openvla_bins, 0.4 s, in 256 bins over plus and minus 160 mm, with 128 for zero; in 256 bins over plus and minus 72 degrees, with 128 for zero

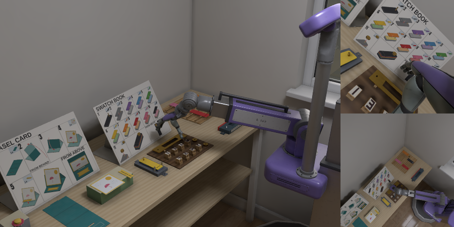R -5 99 2130, 2 90 44, -82 -24 52, 93, tips 15 -25 115, 21 118 110, 4 119 114, -12 120 111, -29 114 88. Base. Camera 1135, 0 -90 -45

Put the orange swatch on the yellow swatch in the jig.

161 93 188 129 127 127 255 128 128 128 128 128 128 128 128 128 128 128 128 128 128 128 128 128 128
